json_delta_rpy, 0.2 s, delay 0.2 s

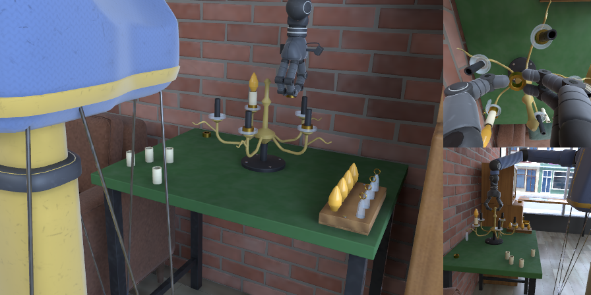R 743 -173 244, -1 0 -100, -100 0 1, 23, tips 0 -26 159, 15 18 160, -15 22 161. Base. Camera -544 -728 520, 80 51 -32, 54 -84 2

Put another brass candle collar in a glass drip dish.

{"arm": {"position": {"x": 34.2, "y": 3.7, "z": 4.5}, "grip": 0.06}}
